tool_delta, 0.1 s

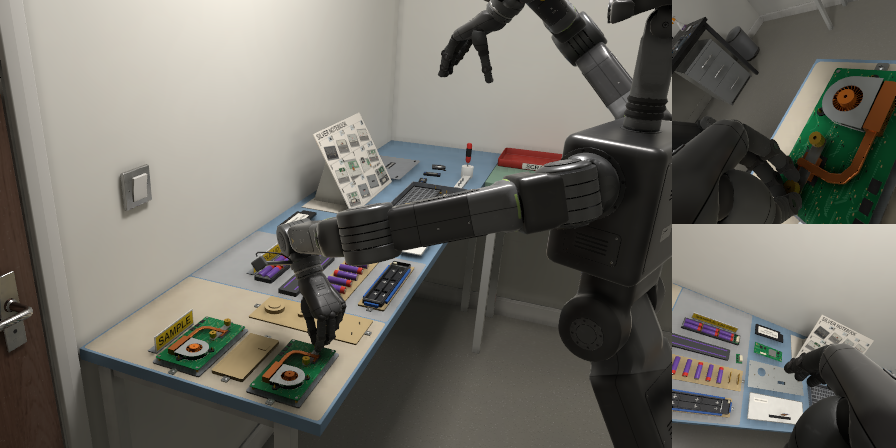R 286 174 1336, 0 100 0, -70 0 71, 96, tips 15 -12 123, 21 106 124, 4 106 125, -13 107 122, -28 104 102. L -20 690 1070, 1 100 2, -57 -1 82, 1, tips 16 -38 124, 24 -61 126, 5 -47 122, -10 -43 56, -22 -42 51. Base. Camera 725, 1 37 93, 100 -3 0

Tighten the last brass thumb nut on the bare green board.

R501499500500500500500 L506497500500501500501t501501500i500499500m500499500r500500500l500500500 B500500500
